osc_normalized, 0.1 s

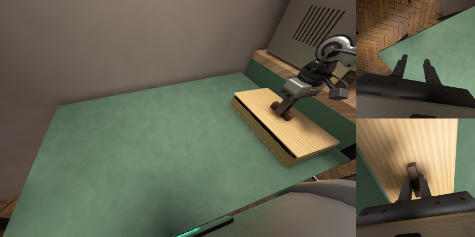R 320 -482 81, -1 8 -100, -1 100 8, 18. L 300 340 172, 0 0 -100, 80 -60 0, 40. Base. Head -17 49. Camera 114 -23 414, 63 -20 -75, -30 -95 0

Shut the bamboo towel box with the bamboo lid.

[0.000, -0.016, -0.004, 0.000, 0.000, 0.000, 1.00, 0.000, 0.000, 0.000, 0.000, 0.000, 0.000, 0.27, 0.000, 0.000, 0.000, 0.000, 0.000]
